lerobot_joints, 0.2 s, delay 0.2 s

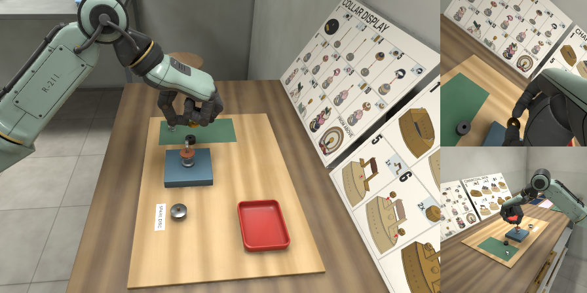R joints -16 45 84 -17 -93 21, 794 159 103, 4 -1 -100, 98 -20 4, 7, tips 22 37 129, 24 73 131, 8 54 76, -13 51 68. Torso joints 490. Camera 685 -341 480, 24 72 -65, 96 -30 3
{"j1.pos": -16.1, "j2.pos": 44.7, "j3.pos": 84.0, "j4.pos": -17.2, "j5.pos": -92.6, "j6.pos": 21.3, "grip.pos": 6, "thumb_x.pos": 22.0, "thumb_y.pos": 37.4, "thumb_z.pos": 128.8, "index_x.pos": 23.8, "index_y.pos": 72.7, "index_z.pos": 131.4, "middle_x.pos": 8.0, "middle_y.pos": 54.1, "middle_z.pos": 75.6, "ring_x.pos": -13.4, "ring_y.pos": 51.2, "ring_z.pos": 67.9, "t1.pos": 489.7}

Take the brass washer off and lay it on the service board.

{"j1.pos": -20.9, "j2.pos": 52.5, "j3.pos": 64.4, "j4.pos": -20.3, "j5.pos": -82.4, "j6.pos": 29.1, "grip.pos": 0, "thumb_x.pos": 23.0, "thumb_y.pos": 45.0, "thumb_z.pos": 125.5, "index_x.pos": 25.1, "index_y.pos": 65.0, "index_z.pos": 127.9, "middle_x.pos": 8.0, "middle_y.pos": 54.2, "middle_z.pos": 75.4, "ring_x.pos": -13.4, "ring_y.pos": 51.2, "ring_z.pos": 67.8, "t1.pos": 489.7}
